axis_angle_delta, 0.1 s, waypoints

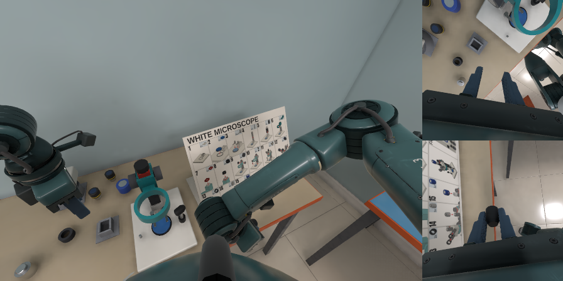R 316 -100 129, 31 -47 -83, -84 -55 0, 23. L 298 300 249, 0 1 -100, -65 -76 0, 38. Base. Camera 114 2 610, 75 2 -66, 2 -100 0

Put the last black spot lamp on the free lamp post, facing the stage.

right position: 0.0 0.0 0.0; rotation: 0.34 -0.74 0.58 0.1; gripper: 0.0
left position: 0.0 0.0 0.0; rotation: 1.00 -0.04 -0.06 0.5
base: -3.2 6.2 4.4
